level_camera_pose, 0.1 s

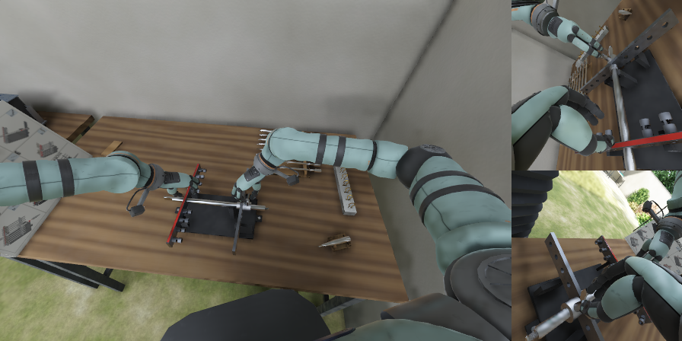R -18 514 330, -1 100 -1, -95 -2 -32, 14, tips 13 25 105, 18 49 104, 4 54 106. L -200 512 345, -5 98 21, -92 4 -39, 26, tips 12 -20 104, 18 -59 105, 3 -59 105. Base. Camera 648, 1 76 65, 100 -1 0
R495629332499600499405498468014t500500500i500500500m500500500 L450628336495598521408504461026t500500500i500500500m500500500 B500500500

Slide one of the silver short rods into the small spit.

R495632332500600500400500498031i501533502 L450628337495598521408504461026t500499500
